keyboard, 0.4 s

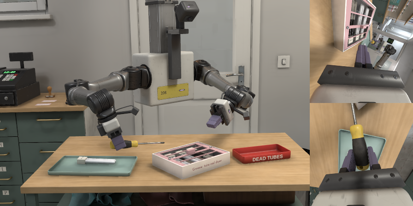R -143 400 1276, 33 94 9, 24 0 -97, 33. L 214 371 1404, -64 49 -59, -36 -87 -34, 0. Base. Camera 496, -1 19 98, 100 3 0

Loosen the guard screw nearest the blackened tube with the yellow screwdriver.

R> d97 r2 w3 q12 x4
